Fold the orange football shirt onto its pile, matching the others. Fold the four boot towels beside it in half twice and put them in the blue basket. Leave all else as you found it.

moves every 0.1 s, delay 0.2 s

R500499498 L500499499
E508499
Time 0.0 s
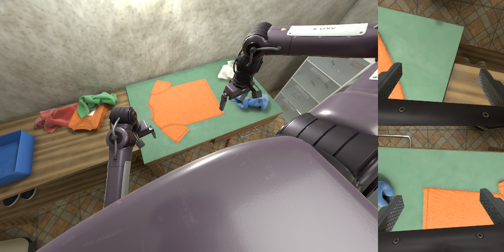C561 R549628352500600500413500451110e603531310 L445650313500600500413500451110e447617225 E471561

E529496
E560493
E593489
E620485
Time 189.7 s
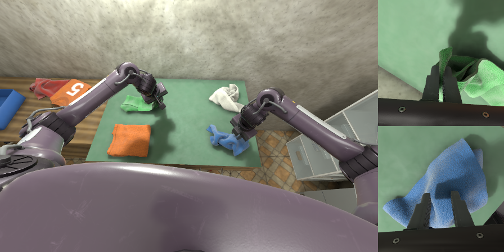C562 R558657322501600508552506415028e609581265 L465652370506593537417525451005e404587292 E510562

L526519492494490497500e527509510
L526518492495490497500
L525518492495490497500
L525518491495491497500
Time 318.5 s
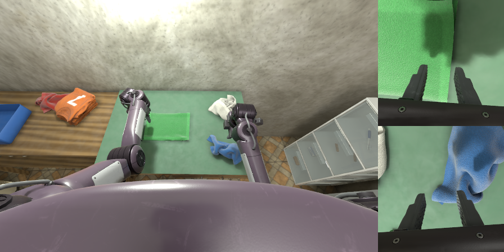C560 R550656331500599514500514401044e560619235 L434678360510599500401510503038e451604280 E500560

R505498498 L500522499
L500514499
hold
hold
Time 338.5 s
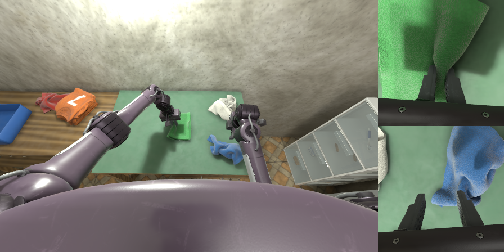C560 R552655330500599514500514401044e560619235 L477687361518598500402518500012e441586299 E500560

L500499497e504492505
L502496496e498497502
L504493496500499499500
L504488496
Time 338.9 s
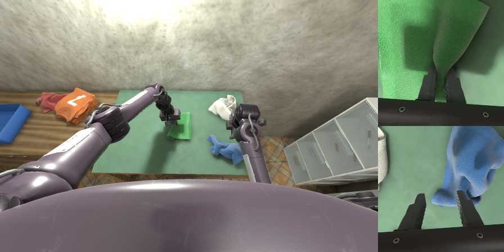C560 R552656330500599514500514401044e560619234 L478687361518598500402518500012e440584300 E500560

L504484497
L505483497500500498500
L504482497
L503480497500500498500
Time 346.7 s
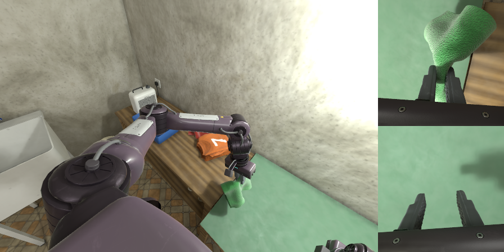C542 R606662259510599509430514430044e546625183 L556648323522596485431526568012e471573338 E545542

B499561498
B499559499
B499556499
B499553499
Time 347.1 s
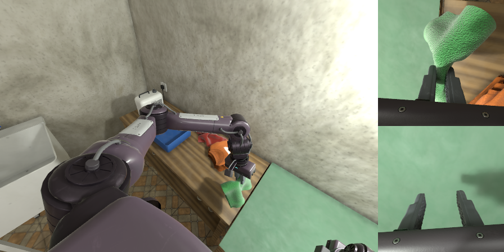C542 R606662259510599509430514430044e544625185 L556648323522596485431526568012e469573340 E545542

B499550499
B499546499
B499542499
B499537499
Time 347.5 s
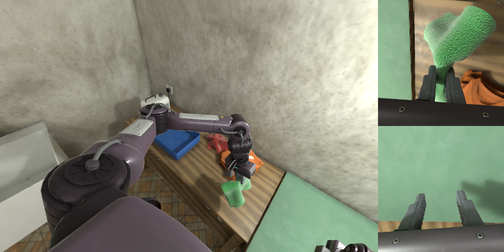C542 R606662258510599509430514430044e544625185 L556648323522596485431526568012e469573340 E545542

B500532499
B500527499
B500522500
B499517500
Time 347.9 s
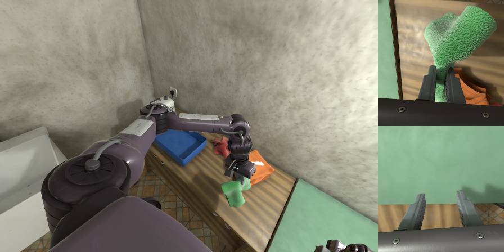C542 R606662258510599509430514430044e544625185 L556648323522596485431526568012e469573340 E545542

B499511500
B500505500
B501504500
B502508500
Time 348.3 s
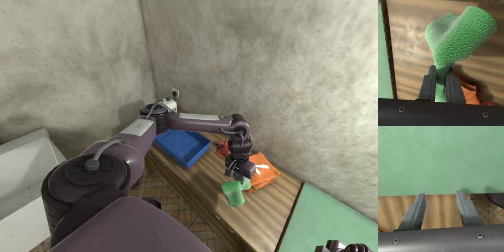C542 R606662258510599509430514430044e544625185 L556648323522596485431526568012e469573340 E545542

B505517500
B508526500
B509534500
B511541500
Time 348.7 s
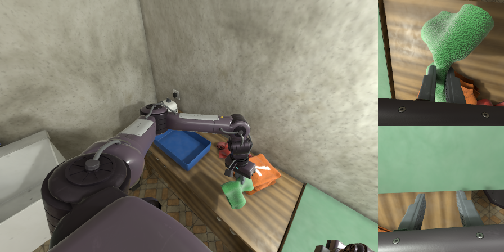C542 R605662260510599510430514430044e542626187 L556648324521597485431526568012e467573343 E545542

B513547500
B515552500
B515555500
B516558500
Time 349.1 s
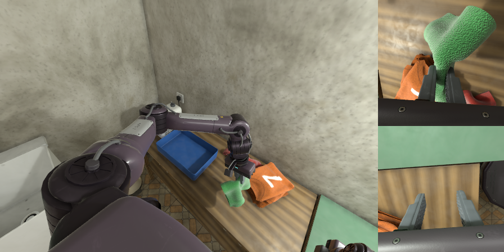C542 R606662259510599510430514430044e543625186 L556648324522596485431526568012e468573341 E545542

B517561500
B517562500
B517561500
B516559501
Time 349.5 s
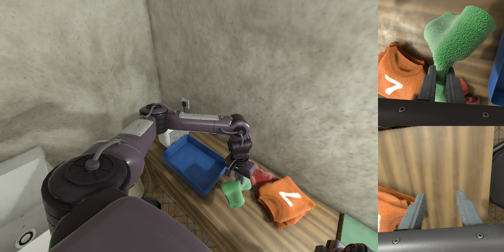C542 R606662259510599509430514430044e543625185 L556648324522596485431526568012e469573341 E545542

B516556500
B515552500
B513548500
B511542500
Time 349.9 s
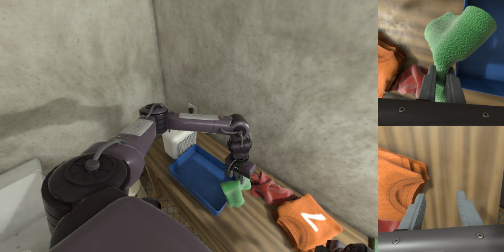C542 R606662258510599509430514430044e544625185 L556648323522596485431526568012e469573340 E545542

B509534500
B508527500
B506519500
B503511500
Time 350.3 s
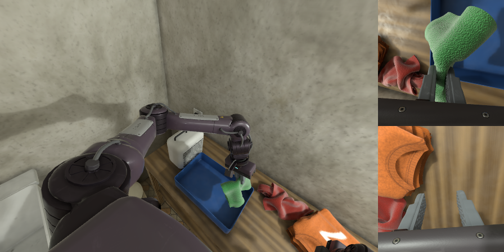C542 R606662258510599509430514430044e545625183 L556648323522596485431526568012e470573339 E545542

hold
hold
hold
hold
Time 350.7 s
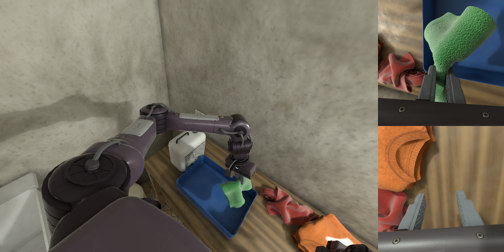C542 R606662258510599509430514430044e543625185 L556648323522596485431526568012e469573341 E545542

hold
hold
hold
hold
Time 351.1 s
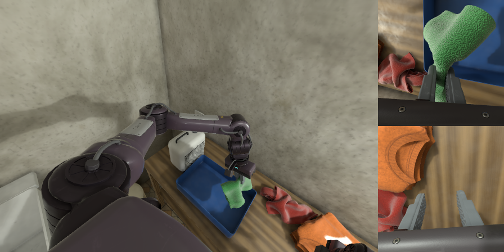C542 R606662259510599509430514430044e543625185 L556648324522596485431526568012e469573341 E545542

hold
hold
hold
hold
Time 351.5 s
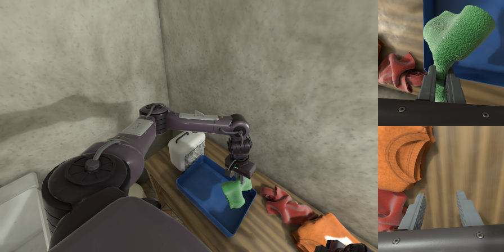C542 R606662259510599509430514430044e543625185 L556648324522596485431526568012e468573341 E545542

hold
E494503
E472512
E439525
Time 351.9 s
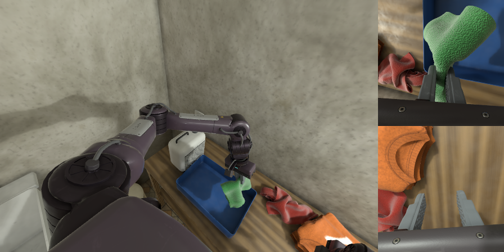C542 R605662259510599509430514430044e544625185 L556648324522596485431526567012e468573341 E545542

E406538
E384546
E377549
E388545
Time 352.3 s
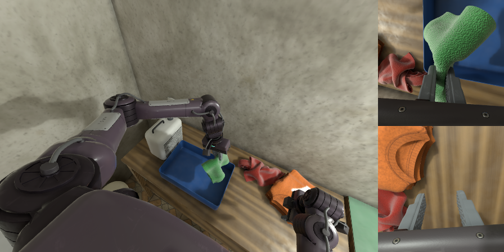C550 R589659295506599512458514410044e555622205 L520645339525596493412526540012e432570326 E525550

E415534
E450520
hold
hold
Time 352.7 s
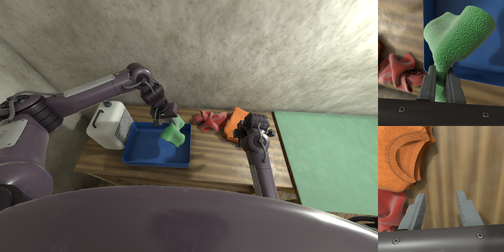C560 R554655329501599514498514401044e560619233 L473642341526596504403526501012e398566293 E501560

hold
hold
hold
hold
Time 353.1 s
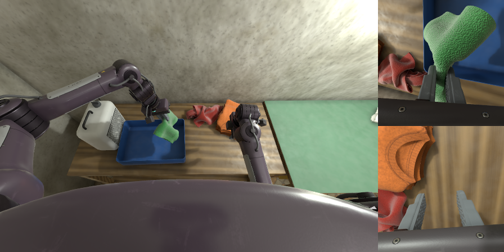C560 R552655330500599514500514401044e560619234 L471642341526596504403526499012e397566291 E500560

L500503497
L501506494
L501508493
L501509493499500499500
L501510493
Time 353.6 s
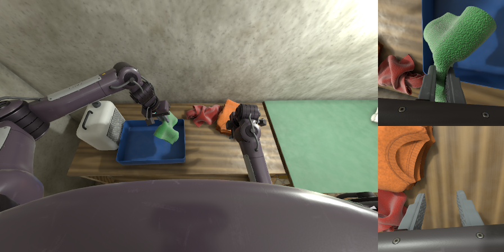C560 R552655330500599514500514401044e560619234 L471645339526596504403526499012e397567290 E500560

L501511493
L500511493500499499500
L500512493
L500513493499500499500
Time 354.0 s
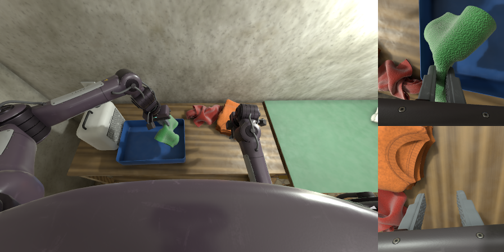C560 R552655330500599514500514401044e560619234 L471649337527596503404527498012e396570289 E500560

L499514495
L499515496
L498515497500499499500
L497516497
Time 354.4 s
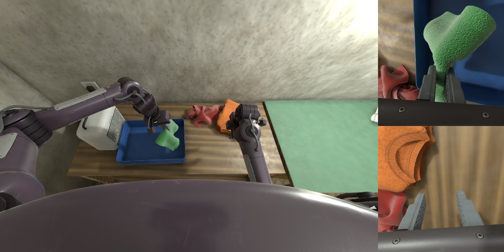C560 R552655330500599514500514401044e560619234 L471656335527596502404527498012e396572288 E500560

L495517497499500500500
L493516497
L493516497
L492515497
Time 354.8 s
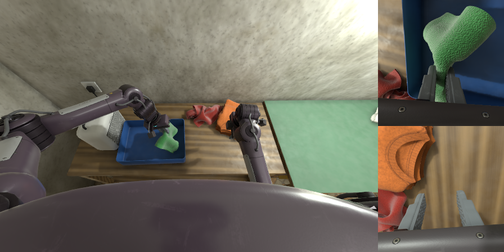C560 R552655330500599514500514401044e560619234 L469664334527596501404527498012e397575286 E500560

L491514498
L489513498499500500500
L488512498499500501500
L486511499e499499500
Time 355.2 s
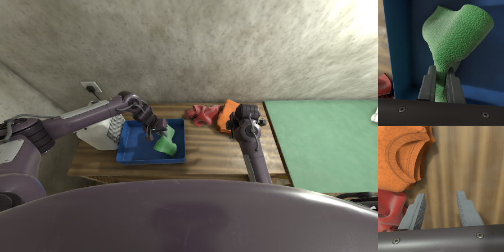C560 R552655330500599514500514401044e560619234 L465670333527596501404527498012e396577285 E500560

L485511498500500502500
L484510499
L485510498500500501500
L484509498500499501500
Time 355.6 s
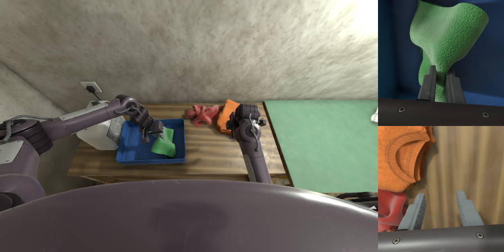C560 R552655330500599514500514401044e560619234 L458676333525597500403525498012e395577284 E500560

L485508498500499502500
L485508499500500502500
L486507499501500502500
L486506499500500503500
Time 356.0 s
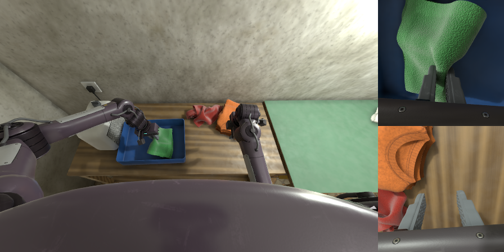C560 R552655330500599514500514401044e560619234 L451680333522597500403522498012e394577282 E500560

L487506499500500503500
L488505499500500503500
L488505498500500503500
L489504499500500503500
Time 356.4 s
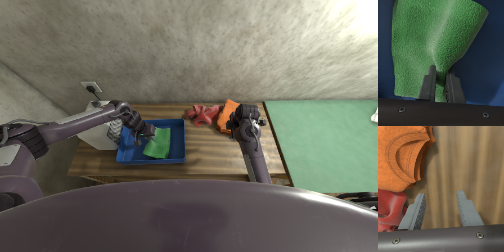C560 R552655330500599514500514401044e560619234 L444683333518598500402518498012e393577281 E500560

L489504499500499503500
L490503499
L492502498500500502500
L496501499
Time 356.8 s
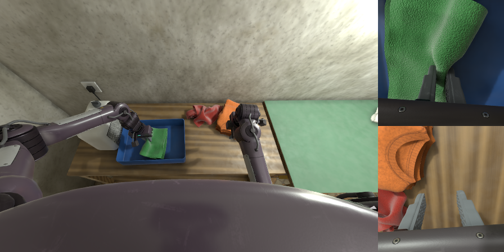C560 R552655330500599514500514401044e560619234 L440685333515599500401515497012e393577281 E500560

L499500499
hold
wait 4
L498500499500500501500
L495500499500500502500
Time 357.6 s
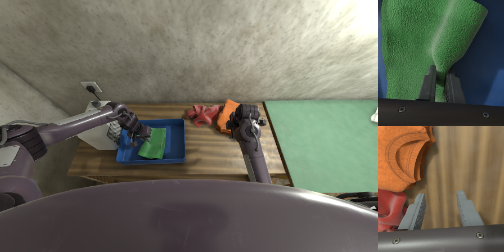C560 R552655330500599514500514401044e560619234 L439686333514599500401514498012e393577281 E500560

L493501500500500503500
L492502500500500503500
L492502499500500503500
L491502499500500503500
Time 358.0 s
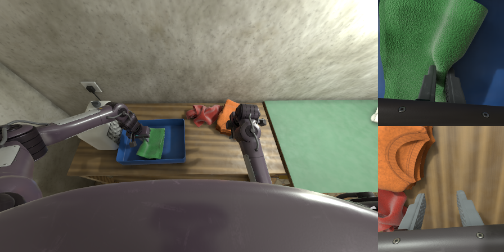C560 R552655330500599514500514401044e560619234 L436686333511599500401511498012e393577281 E500560

L490502499500500503500e501497503
L490502499500499503500
L490502500501499504500
L490503499500500504500
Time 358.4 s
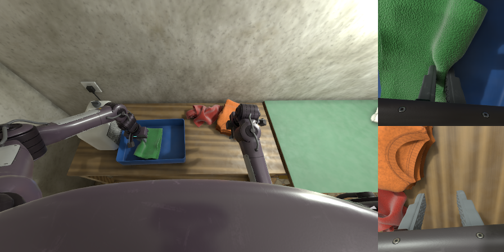C560 R552655330500599514500514401044e560619234 L431688333506600500400506497012e393577281 E500560

L490503498500500503500
L491503499500500502500
L491503499500500503500
L492502499
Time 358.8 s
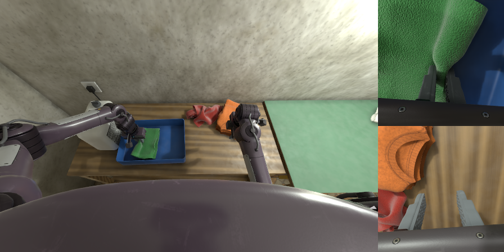C560 R552655330500599514500514401044e560619235 L427689333502600500400502497012e392577281 E500560

L493502499500500502500
L494502498500500502500
hold
hold
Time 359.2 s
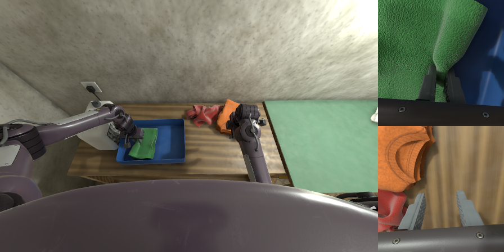C560 R552655330500599514500514401044e560619235 L424690333500600500400500498012e392577281 E500560

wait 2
L497501499500500501510
L495500499500500502519
L495500499
L495500499500500502529
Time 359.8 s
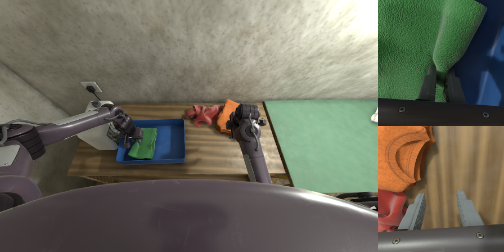C560 R552655330500599514500514401044e560619235 L423690333499600500400499498012e392577281 E500560

L496499499
L496498499500500501509
L496498499
L497497499500500501500
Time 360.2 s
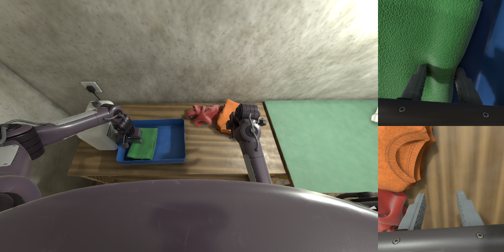C560 R552655330500599514500514401044e560619235 L420690333497600500400497498050e392576280 E500560

L497492499
L499486499500500501500
L501483499
L501483499
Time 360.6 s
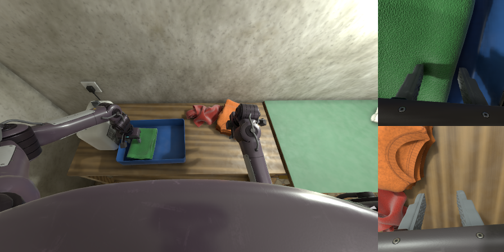C560 R552655330501599514500514401044e560619234 L419687332496600500400496498050e390575280 E500560

L501483499
L501485499
L501491499
L500496499
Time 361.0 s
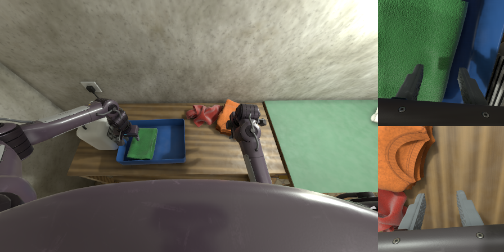C560 R552655330501599514500514401044e560619235 L419680332496600500400496498050e388572279 E500560

hold
hold
L505491500
L510483500500500499500
L512478501501500498500e498491503
